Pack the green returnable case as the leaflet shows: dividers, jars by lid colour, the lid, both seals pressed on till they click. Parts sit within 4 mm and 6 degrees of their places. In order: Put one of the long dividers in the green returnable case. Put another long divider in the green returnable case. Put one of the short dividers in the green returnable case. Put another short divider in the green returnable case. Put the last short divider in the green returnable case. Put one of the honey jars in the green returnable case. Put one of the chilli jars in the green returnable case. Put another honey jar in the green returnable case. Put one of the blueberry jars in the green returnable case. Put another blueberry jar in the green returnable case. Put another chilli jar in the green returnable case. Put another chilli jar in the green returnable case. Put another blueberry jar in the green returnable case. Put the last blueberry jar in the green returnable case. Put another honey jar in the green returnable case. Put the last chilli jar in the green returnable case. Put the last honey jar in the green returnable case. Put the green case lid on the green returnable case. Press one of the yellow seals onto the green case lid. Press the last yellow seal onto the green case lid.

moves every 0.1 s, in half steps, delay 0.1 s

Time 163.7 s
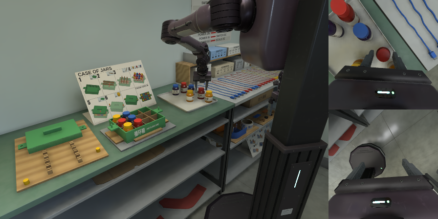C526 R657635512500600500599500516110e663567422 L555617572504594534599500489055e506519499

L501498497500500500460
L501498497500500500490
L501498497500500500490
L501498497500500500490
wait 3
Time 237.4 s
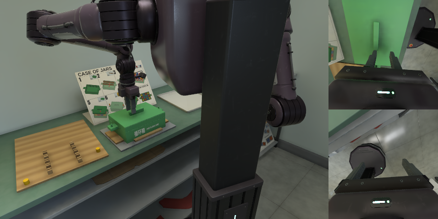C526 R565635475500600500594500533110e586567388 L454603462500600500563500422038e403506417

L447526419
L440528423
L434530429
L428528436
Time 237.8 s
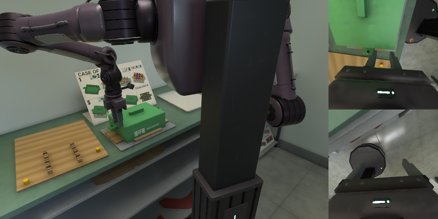C526 R565635475500600500594500533110e586567388 L442609444500600500563500422038e397507395

L427532443
L435534453
L457532469
L477526482
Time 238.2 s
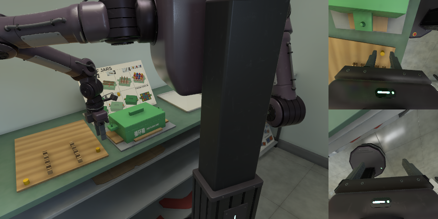C526 R564635475500600500594500533110e586567388 L426616432500600500563500422038e397506377

L492514493
hold
hold
L504500498
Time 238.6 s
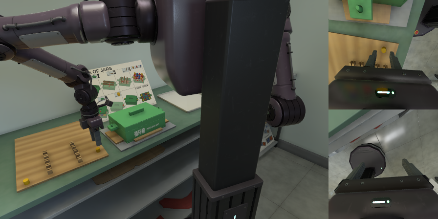C526 R565635475500600500594500533110e586567388 L422620430500600500563500422038e397507375

L503514496
L503530496
L502538499
L502538499501498502463e499510528
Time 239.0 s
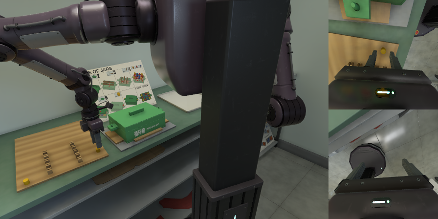C526 R565635475500600500594500533110e586567388 L422624429500600500563500422038e397508377

L502524499e499504519
L502510499e499502507
Le499500503
hold
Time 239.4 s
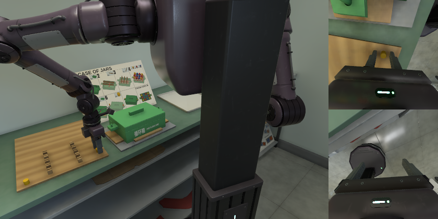C526 R564635475500600500594500533110e586567388 L422630429500600500564500423035e397509381

hold
hold
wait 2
L502480499
L505462504
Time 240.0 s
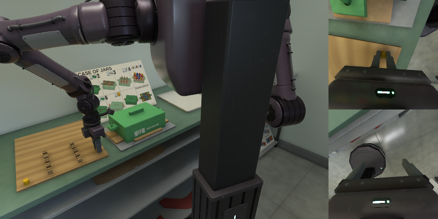C526 R565635475500600500594500533110e586568388 L422630429500600500564500423017e397509381

L513450525
L522444547
L529442564
L533444573
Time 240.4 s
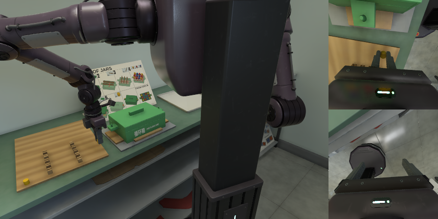C526 R565635475500600500594500533110e586568388 L425620435500600501564501423017e397507381

L532448571
L530456566
L523476549
L516496530
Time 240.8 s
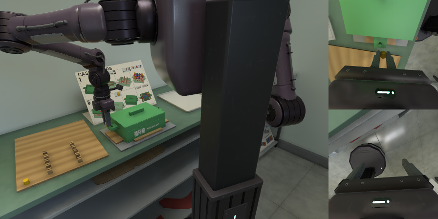C526 R565635475500600500594500533110e586567388 L431609451500600500564500423017e397506394

L508502516
hold
hold
hold
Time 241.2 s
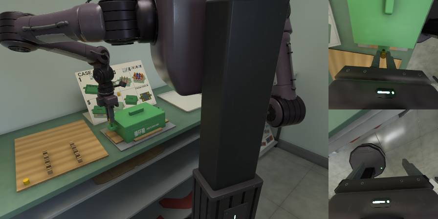C526 R565635475500600500594500533110e586567388 L433608455499600500564500423017e398506400

hold
L503508496500502500500
L502516495
L502518495e501500506
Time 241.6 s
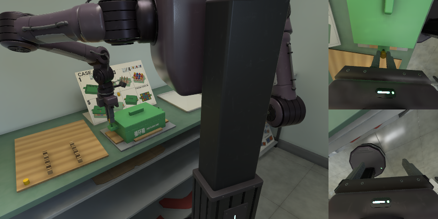C526 R565635475500600500594500533110e586567388 L433609455500600500563500422017e398507399

L501516497
L502510499
L502504499499500498500
hold
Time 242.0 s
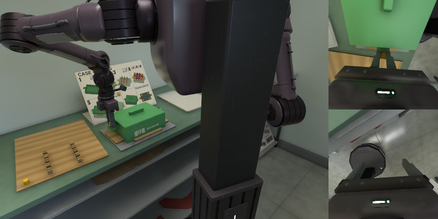C526 R565635475500600500594500533110e586567388 L433613454500600500563500422017e398507400

hold
L502504499
L502512499
L502514499
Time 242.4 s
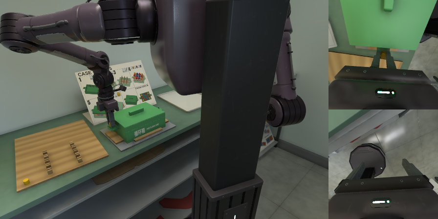C526 R565635475500600500594500533110e586567388 L433614455501600500563500422017e398507401

L504518498
L504520498
L501520497
hold
